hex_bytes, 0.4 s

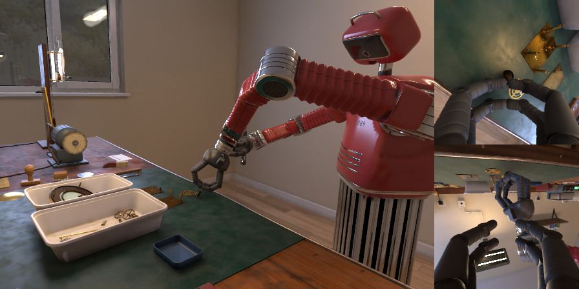R 41 234 1088, -60 0 -80, 80 0 -60, 30, tips 18 -23 147, 18 23 146, -18 23 146, -18 -23 146. L -49 348 961, -47 88 -11, -88 -48 -3, 0, tips 18 8 130, 18 -7 130, -18 -6 129, -18 6 129. Camera 375, 0 20 98, 100 -2 0

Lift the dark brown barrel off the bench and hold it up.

800800800800800800C248008008008008008008008008008008008007CD9315AE9237D0622FFF800800800800800800800800800800800800
